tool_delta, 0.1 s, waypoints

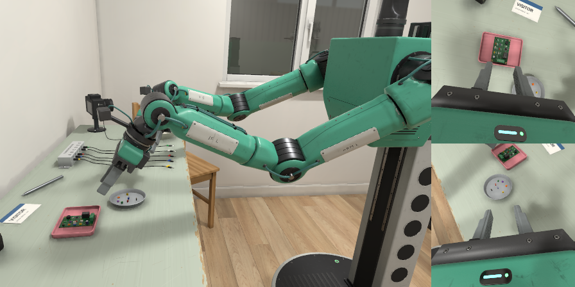R -197 299 840, -19 68 -71, -97 0 26, 40. L -237 313 621, -56 82 -11, -20 0 98, 40. Camera 408, 2 31 95, 100 -5 0

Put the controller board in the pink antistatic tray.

R499500501500500500500 L490497475499498500500
